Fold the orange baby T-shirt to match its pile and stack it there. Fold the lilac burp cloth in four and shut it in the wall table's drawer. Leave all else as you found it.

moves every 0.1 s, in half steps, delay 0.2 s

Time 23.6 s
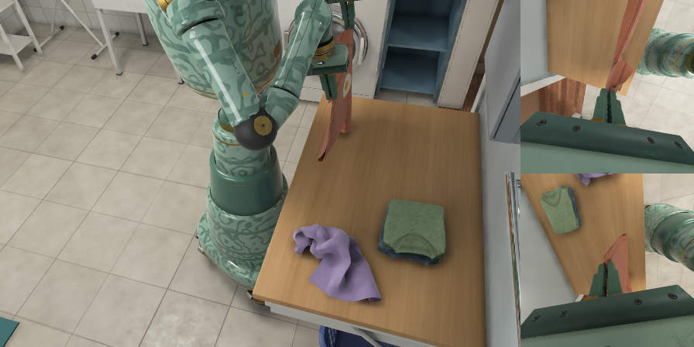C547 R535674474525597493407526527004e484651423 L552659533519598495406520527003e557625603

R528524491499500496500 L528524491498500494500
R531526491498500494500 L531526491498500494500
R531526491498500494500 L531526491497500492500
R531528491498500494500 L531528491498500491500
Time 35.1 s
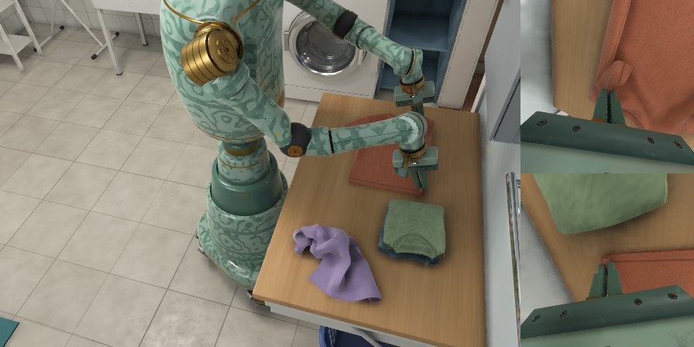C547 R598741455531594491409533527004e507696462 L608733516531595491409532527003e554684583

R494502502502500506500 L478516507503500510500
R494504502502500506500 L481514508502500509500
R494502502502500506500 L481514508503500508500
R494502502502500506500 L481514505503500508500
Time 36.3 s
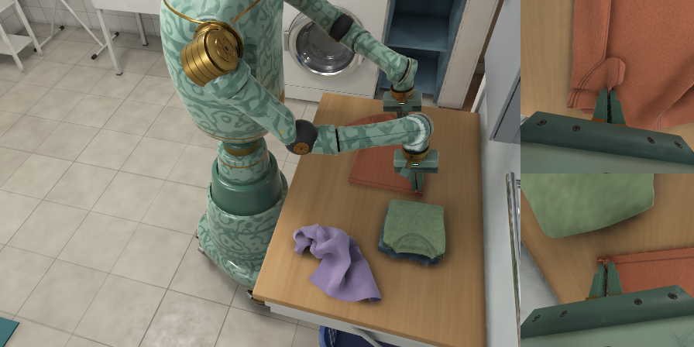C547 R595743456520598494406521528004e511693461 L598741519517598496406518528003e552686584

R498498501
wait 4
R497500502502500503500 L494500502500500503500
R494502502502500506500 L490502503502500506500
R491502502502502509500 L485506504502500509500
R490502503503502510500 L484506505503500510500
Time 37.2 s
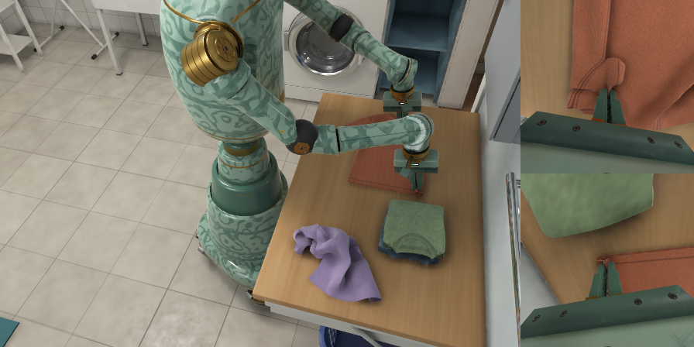C547 R595743457519598495406519528004e512692461 L597741519516599495405516528003e552686584

R490500503505500509500e511492507 L484506505502500509500
R492502503505500509500e510492510 L487504503501500507500
R495500504 L492502503501500504500
L498500501
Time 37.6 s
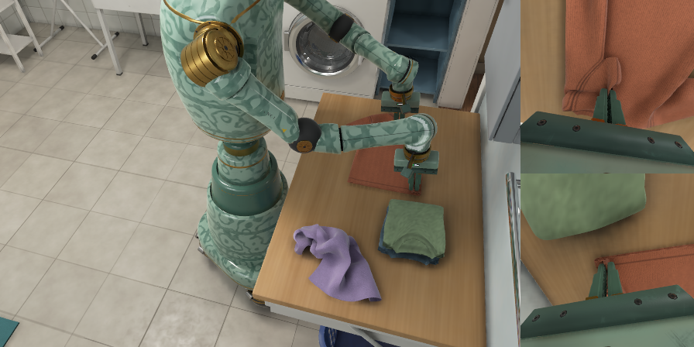C547 R593743457512599497405512529004e514691462 L594743520510599497405510528003e552687584

hold
hold
hold
hold
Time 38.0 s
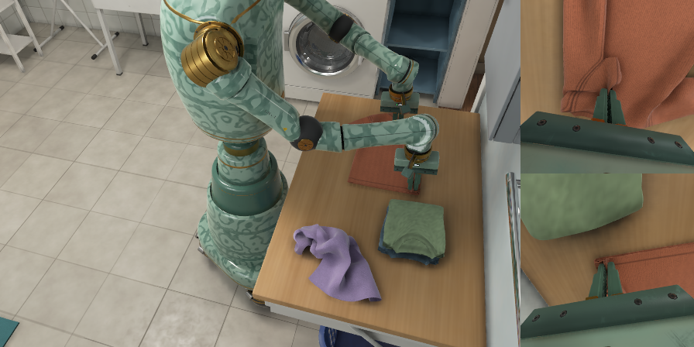C547 R593743457510599497405511529004e514691462 L594743520508600497404509528003e552687583

R497500500500500500506 L496500501501500502510
R493500501500498503512 L492500503501500502514
R491500502 L491498502
R493498501500500503506 L492498503501500502507
R493498501 L492500503
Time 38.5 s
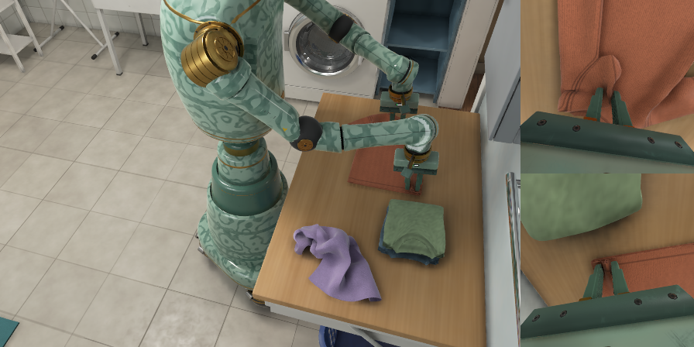C547 R592744457509600497405510528016e514691461 L593743520508600498404508528017e552687584

R493498501501500502506 L492500503501500502507
R492500503502500503500 L491500502
R492500503501500504506 L491498502501502502508
R492500503 L491500502
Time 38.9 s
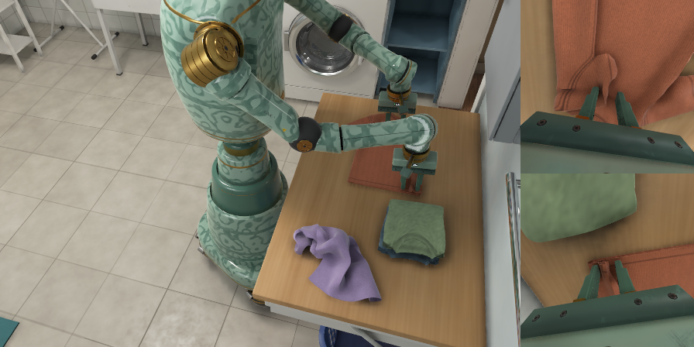C547 R590743457508600498404508528028e513691461 L592743521507600498404507528031e552687584

R493498501501500502506 L492500503500500503507
R491498502501500502500 L491500505
R494500502 L492498503
R494500502500498503500
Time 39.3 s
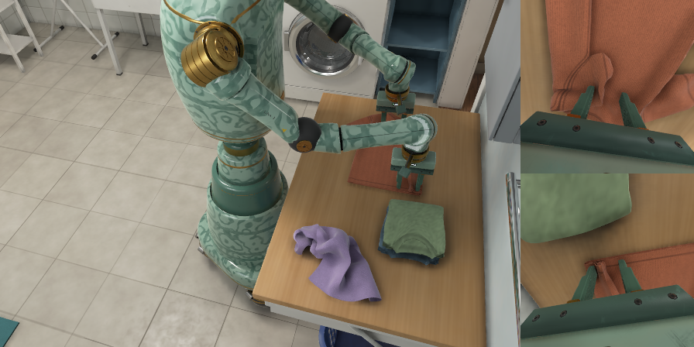C547 R589743458506600498404506528040e513692461 L590743521505600498404505529046e551687585

L497500500
R500500500500500500500
R500500500
hold
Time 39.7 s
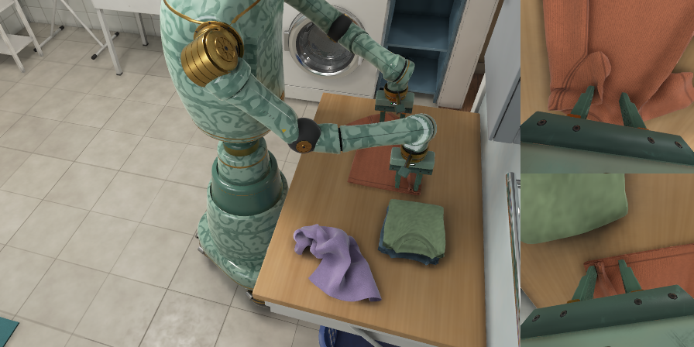C547 R588744458505600498404505528040e513692461 L589743522505600498404505529046e551687585

R498496501 L500496500
R498486501501500502500 L497484500501500502500
R496472501501500504500 L496472501501500504500
R494462502502500506500 L494464502502500506500e508490497
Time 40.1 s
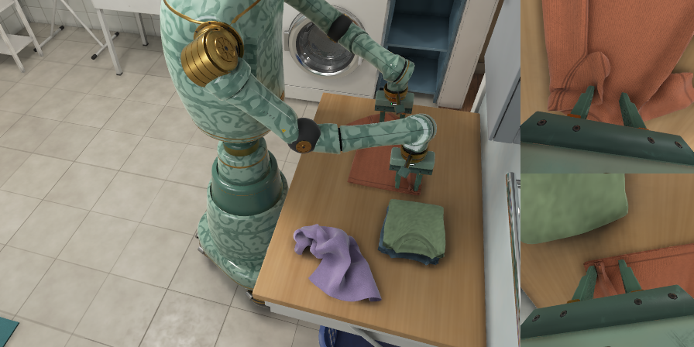C547 R588743458505600498404505528040e513692461 L589743522505600499404505529046e552687585

R490458503503500508500 L491458502503500508500
R484456505 L484456502
R478454507 L479456506
R469456512 L473458508
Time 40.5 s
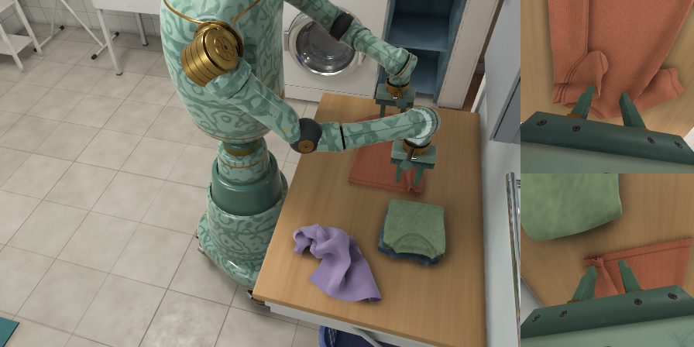C547 R587735459501600500404501528040e513690458 L588735522501600500404501529046e554684586

R463458514e484508459 L468460507
R460464513e481508456 L463466508
R459472512 L463472508
R460478513 L466478509
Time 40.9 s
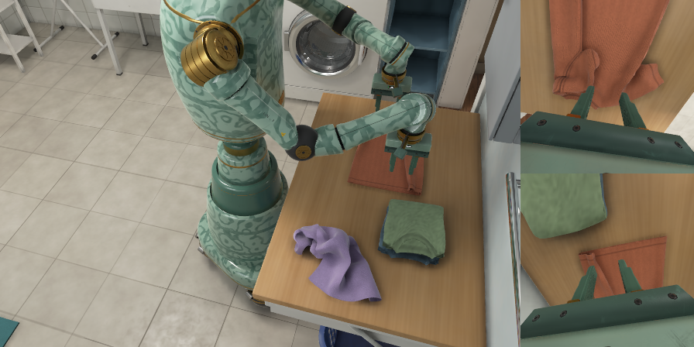C547 R580726461501600500404501528040e510692450 L582726523501600500404501529046e555682590

R464484513 L471484508
R478490507 L481492505
hold
hold
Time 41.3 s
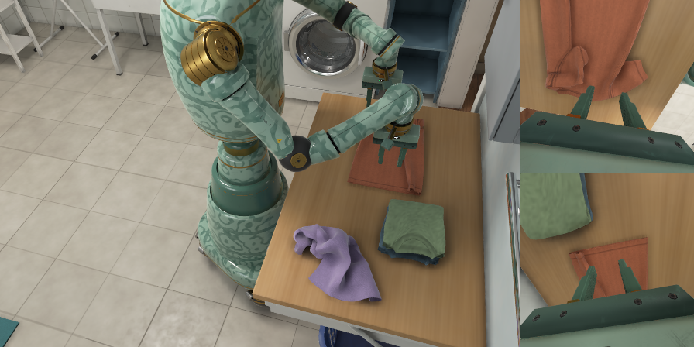C547 R573722464501600500404501528040e506694445 L575722525501600500404501529046e556680593

R500500500501500502500
hold
R496500501 L496498501
R485504504 L486504501
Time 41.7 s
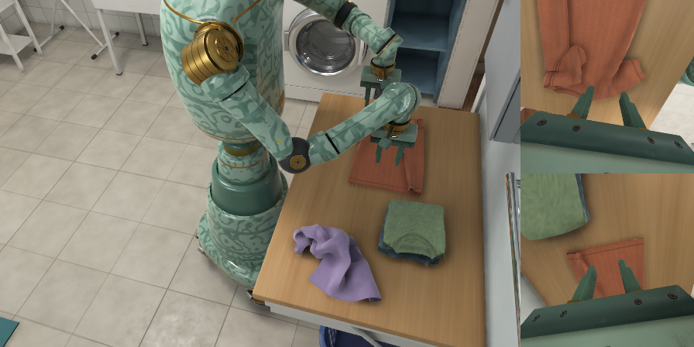C547 R572722464500600500404500528040e507694445 L575722525501600500404500529046e556680593

R471510508498500501497 L473510501498498501497
R461514512 L463514501
R457520513 L460518501
R455528514 L458528502e478524504
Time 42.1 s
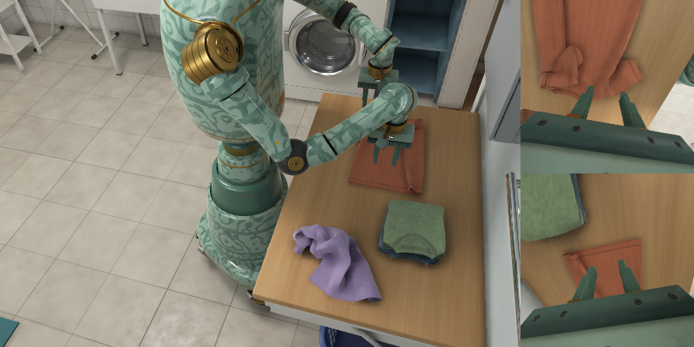C547 R568724465500600500404500528037e503696444 L571724525500600500404500528043e555682594

R455534514501500502496 L458534502501500502496e474530502
R461540512 L463538501
R467542510 L470542500
R475542510 L479542499
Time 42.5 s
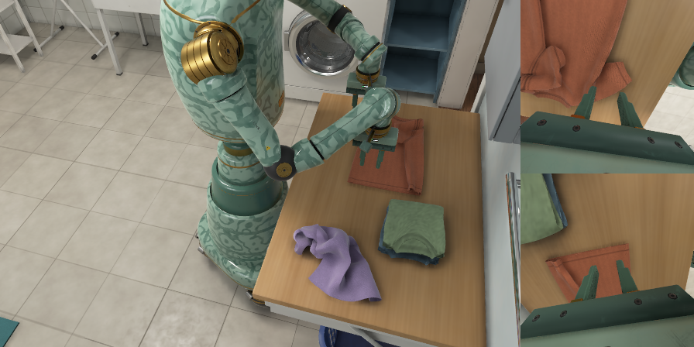C547 R559730467500600500404499528033e494702446 L563730525500600500404499528039e550687595

R481542508 L484542499500500500497
R488538504e474514525 L490538500
R491532502499500498497 L493532501
R496520501 L497518500
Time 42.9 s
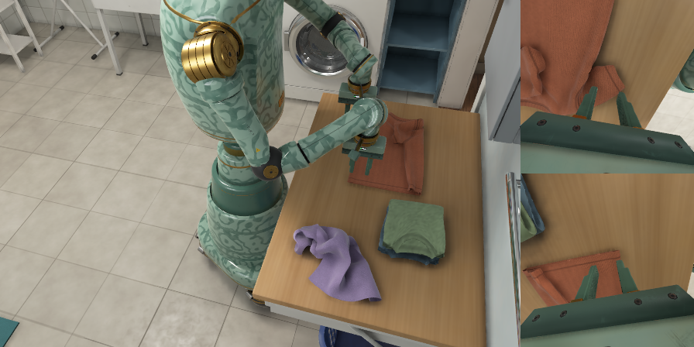C547 R555739469499600501404499528033e487706452 L559739525499600500404499528036e545692595

hold
L500500500
hold
hold
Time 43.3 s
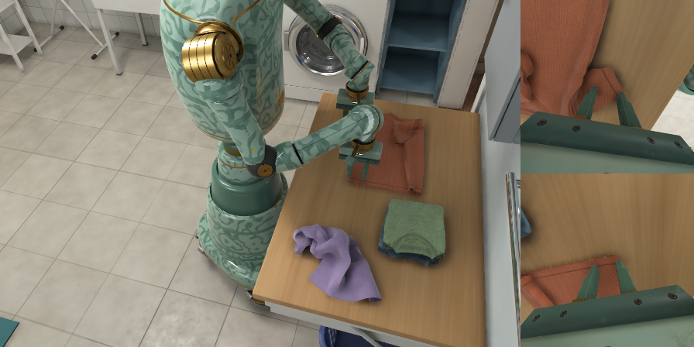C547 R554743469500600500404500528030e485707454 L558743525499600500404499528036e544692595

hold
R500502500 L500504500
R500506500 L503508500499500498500
R500510500 L503510500
R500510500 L503512500
R500510500 L503512500
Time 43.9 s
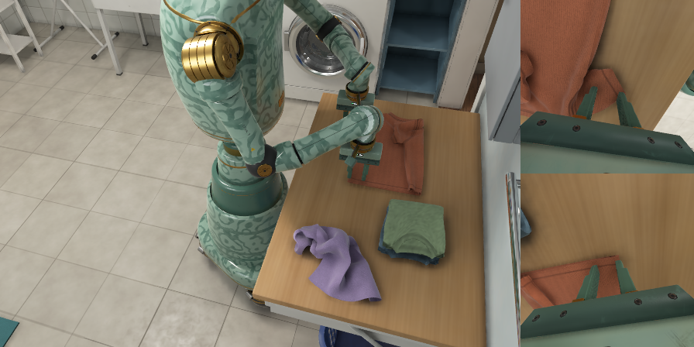C547 R554744469500600500404500528030e485707455 L559744525500600500404500528036e543693595

R500508500 L502510499
hold
hold
R500500500
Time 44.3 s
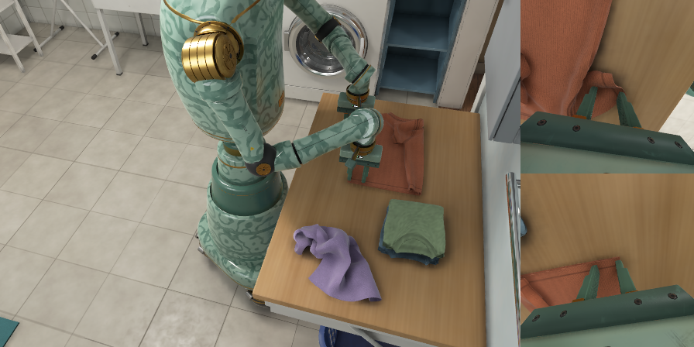C547 R554746469500600500404500528030e484708457 L559746525500600500404500528036e542694595

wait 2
R498502501 L500502500
R500504500500500500494 L500504500499500498493
R500506500 L500504500
R502506499500500500496 L501504502500500500495
hold
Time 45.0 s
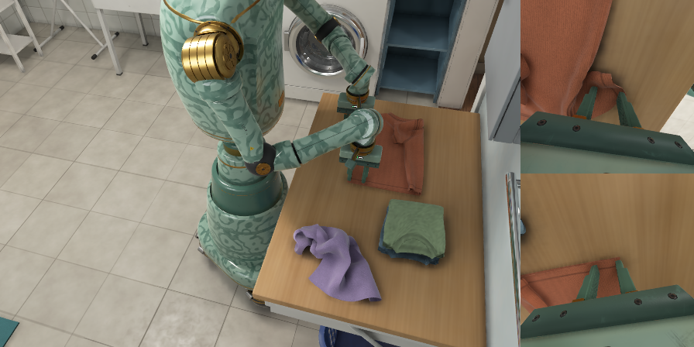C547 R555746469500600500404500528024e484708457 L559746525501600499404501528029e542694595

R503504498500500500495 L503506500500500500495
R506504498
R504504499501500502496 L502504499500500500494
R503506498
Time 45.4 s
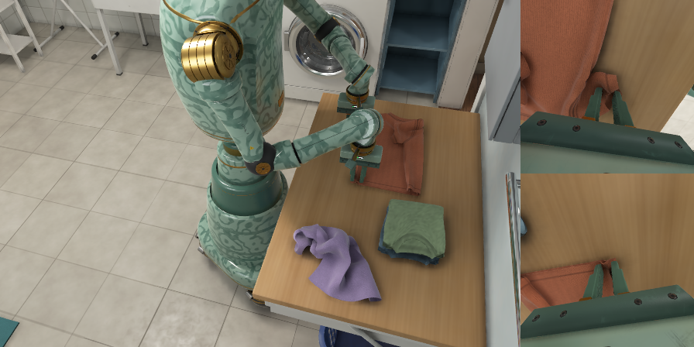C547 R555746469500600500404500528016e485708458 L560746525500600499404501528020e542694595

R503504498500500500497 L503504500500500500495
R503504498
R504504499500500500497 L503504500500500500497
R506504498
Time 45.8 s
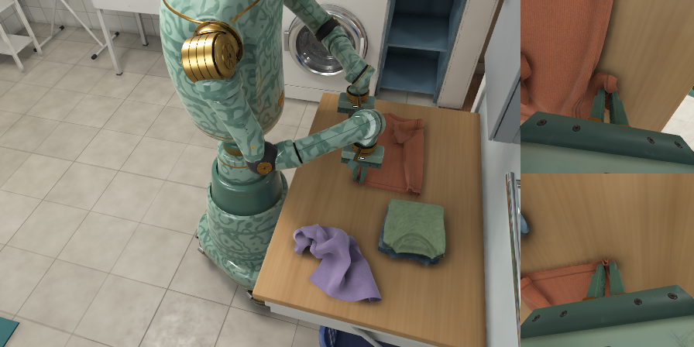C547 R556746469500600500404500528009e485707458 L560746525500600499404501528009e542694595

hold
R503504498 L502504499
R506504498
hold
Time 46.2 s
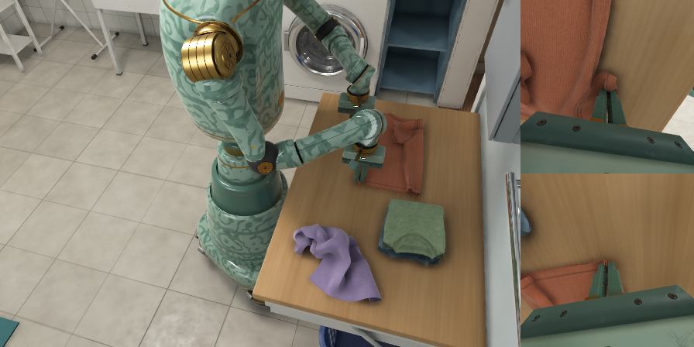C547 R556746469500600500404500528005e486707458 L560746525500600499404501528005e542694595

R502506499
hold
R500504500
hold
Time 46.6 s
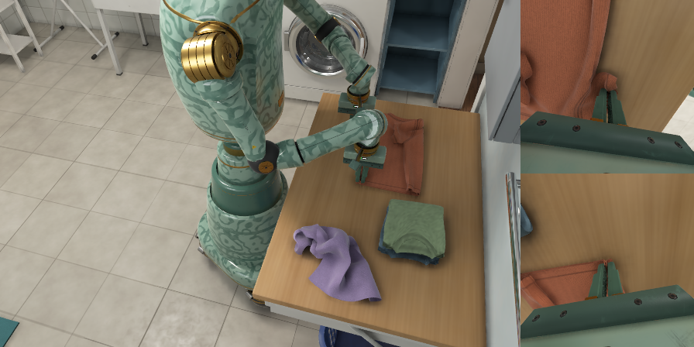C547 R557746469500600500404500528005e487707458 L560746525500600499404501528005e542694595

hold
R502500499 L502496503
R502494499 L504486505
R502490499 L505480506501500502500
R502488499 L503476508503502500495
R502486499 L503476508
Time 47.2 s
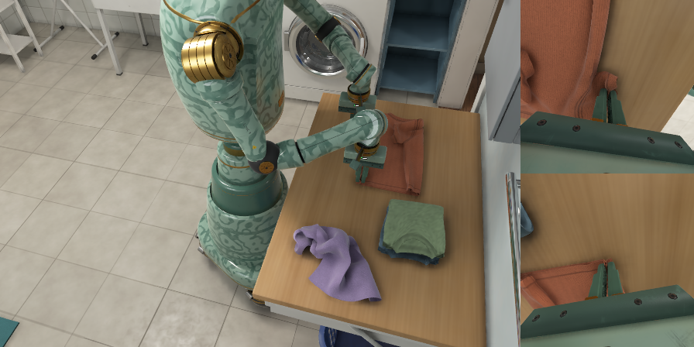C547 R557745468500600500404500528005e487707457 L561745525500600499404501528004e544693596

R502486499498500501500 L505476506
R504488499 L505476504
R504488499 L507474502501500502500
R504488499 L508474501
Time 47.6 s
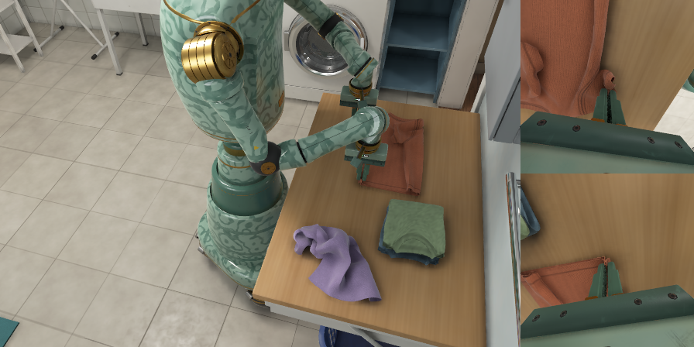C547 R558743468500600500404500528005e489706455 L562740527500600500404500529003e546690597

R505490496501502502500 L510476500501500502500
R506490498 L516474498501500502500
R508490497501500502500 L522474496501500504500
R509492498500500503500 L529472492501500504500
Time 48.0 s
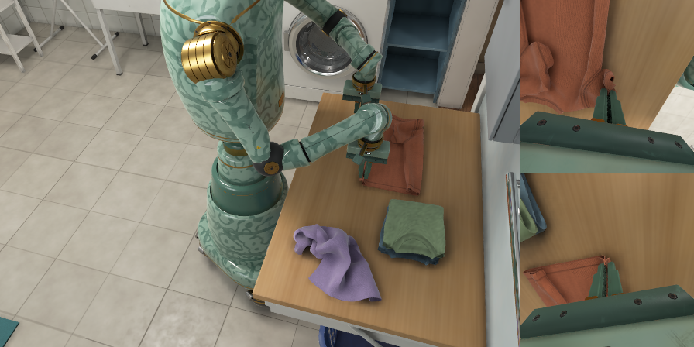C547 R559740468499600500404499529005e491705454 L564734527499600501404499529003e549687596

R510492497501500504500 L534474491
R510492497 L538476491501500502500
R510492497502500503500 L541480488502500503500e516488475
R510494497502500503500 L541486488
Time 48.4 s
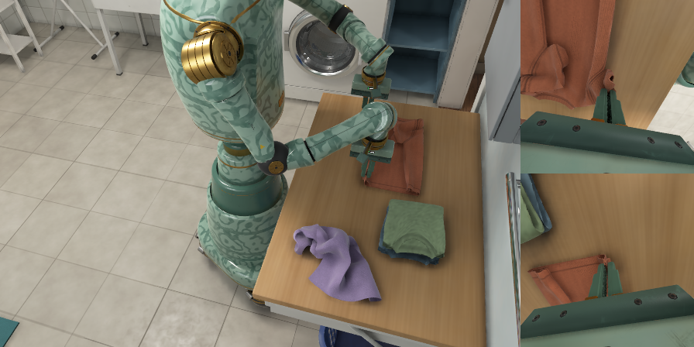C547 R561739467497600500404497529005e494703453 L570729525497600501404497529003e554683593

R512498496501500504500 L539492488500500503500
R512500496 L540498489501500504500
R513500497500500503500 L540504489501500504500
R512504496502500503500 L539508488502500503500
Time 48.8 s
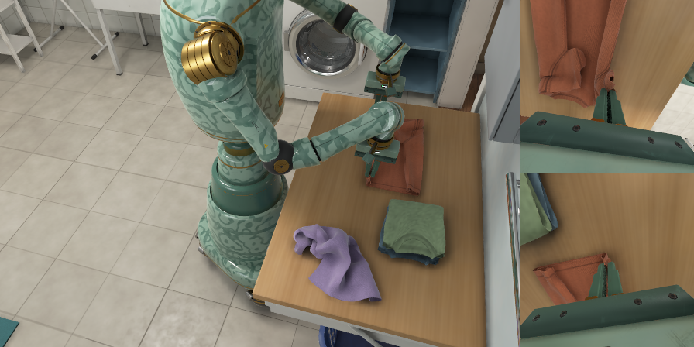C547 R564738466494600501404494529005e498701453 L579726523494600502404494529003e557681587

R512504496502500503500 L539510488502500503500
R510504497 L537510489501500504500
R510506497500500503500 L535512490500500503500
R509506498 L531512491501500502500
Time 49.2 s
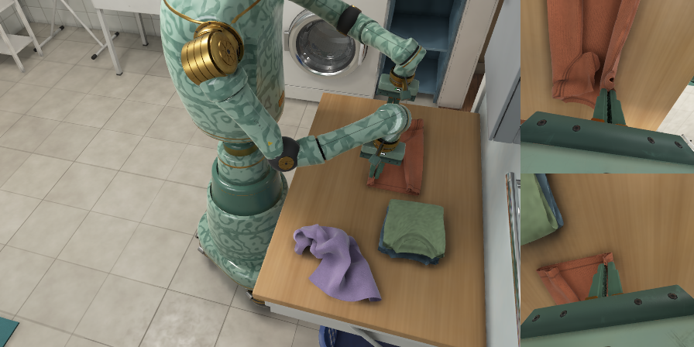C547 R566739466492600503405491529005e500700454 L587728520490599504405489529003e558679580

R508504497500500503500 L527512492501500502500
R508506497 L522514493501500502500
R506508498501500502500 L519516492500500503500
R504508499501500502500 L516518495500500503500
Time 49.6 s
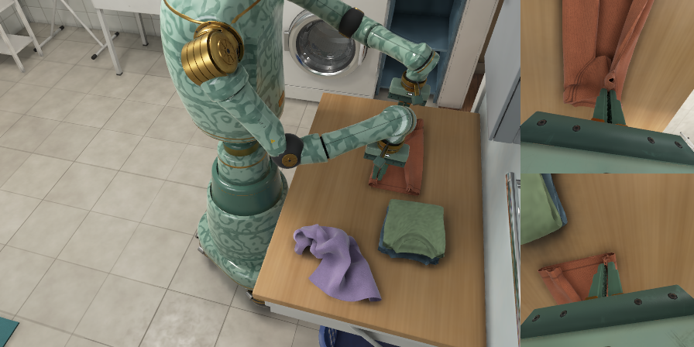C547 R568740465489599503405489529005e503699455 L594731518487599504405487528003e559678574

R503506498500500503500 L515518496501500502500
R503508498500500503500 L515518496501500502500
R504508499 L512518496501500502500
R503508500501500502500 L510518497501500502500
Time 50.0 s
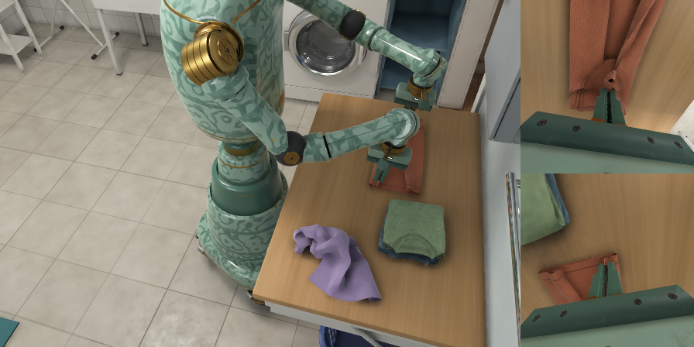C547 R569742465488599503405487529005e504698456 L598735517485599505405484528003e559677568

R502506499 L510516497501500502500
L507510499
hold
hold
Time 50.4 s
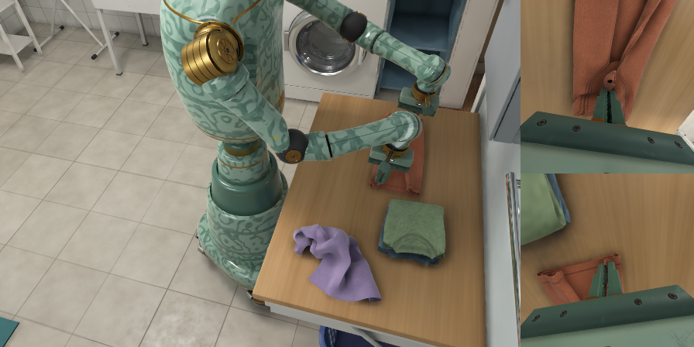C547 R570744464487599504405486528005e505697457 L600739516483598506406482528003e559675564

hold
R500500500
hold
hold
hold
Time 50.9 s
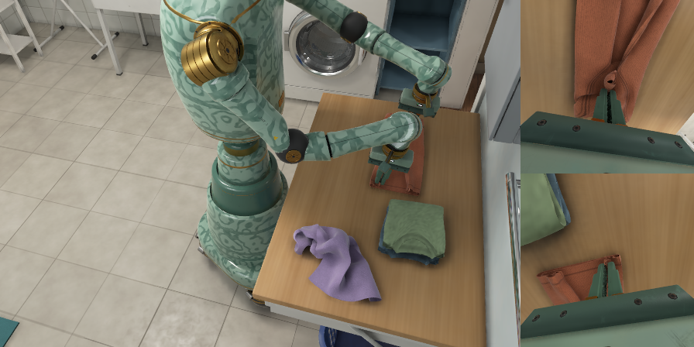C547 R570744464487599504405486529005e505697458 L600739517484598505406483528003e558676564

L498504501
L496506501498500497500
R498500501500500497500 L494508502498500494500
L495510504498500494500
R498500501498500497500 L494510502499500496500
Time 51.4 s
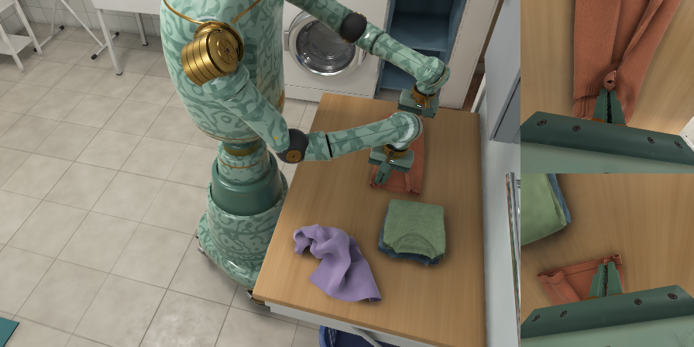C547 R570744464487599504405487529005e505698458 L600740517486599505405485528003e558677566

L494510502499500496500
R498500501500498497500 L497508502499500496500
L498504501498500497500
hold
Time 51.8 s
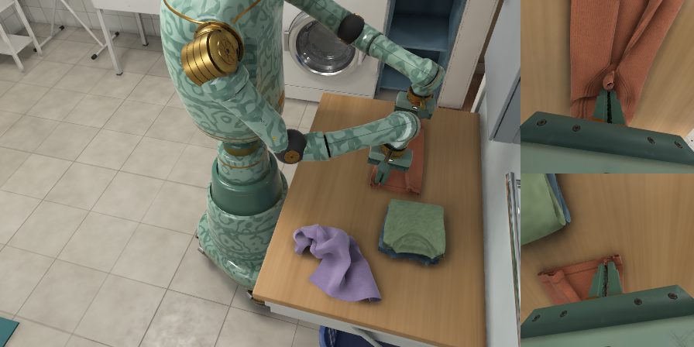C547 R570744465489599503405489528005e504698458 L599742517489599504405488528003e557679569

hold
R500498500500500500507 L500500500500500500510
R502498499499500498500 L503498500500500497508
R504498499498500497507 L506498501499500496517
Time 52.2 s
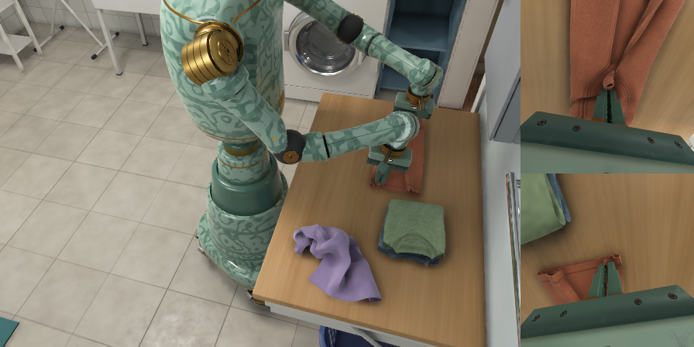C547 R570744465490599503405489528012e503699458 L599743517490599503405489529003e557680569

R506498498498502494500 L507498499499498496500
R508498497498500494508e496502498 L506498498498498494508
R508498497498500494500e498500497 L508496497498500494500
R509496498498500494500 L509498498498500494500
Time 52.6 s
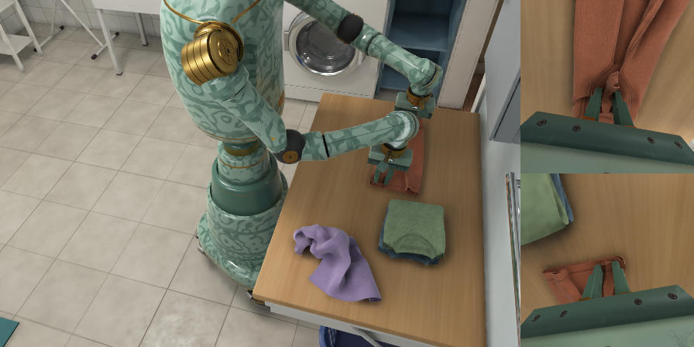C547 R571743464493600502404493528027e503699458 L600742517493600502404493528028e557680570

R509498498498500494500 L510498497499500496500
R510500497 L510498497499500496500
R510500497 L510496497
R510498497500500497500 L510496497
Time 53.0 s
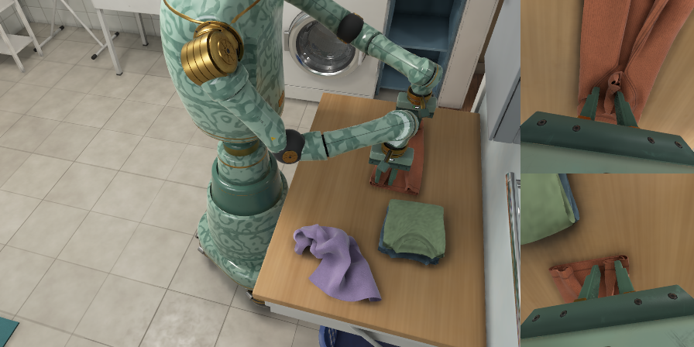C547 R573743464496600501404496528027e503699459 L602742516497600501404496528028e557679570

R510498497499500496500 L512498496499500498500
R510500497 L514498495
R513500497499500498500 L514496495499500496500
R515498496499500498500 L515496496
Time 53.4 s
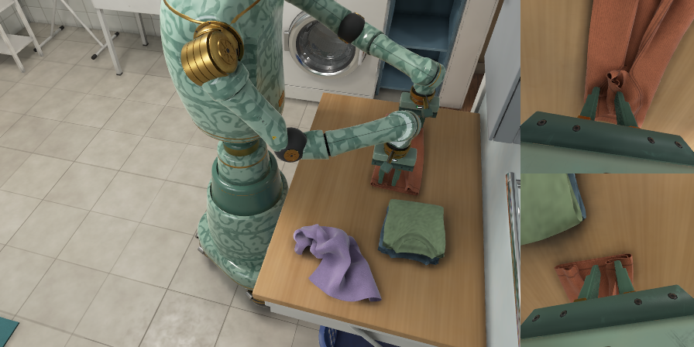C547 R576743463498600500404498528027e504698460 L605742516497600501404497528028e558678568

R514498495 L513498497
R514498495500500497500 L513498497499500498500
R509500498 L509498495
R503498500499500498500 L503498498
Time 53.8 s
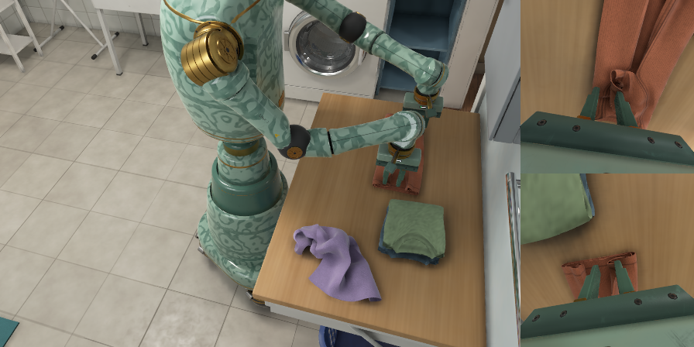C547 R579743462499600500404499528027e507696461 L608741515499600500404499528028e558676566

hold
hold
hold
R500500500
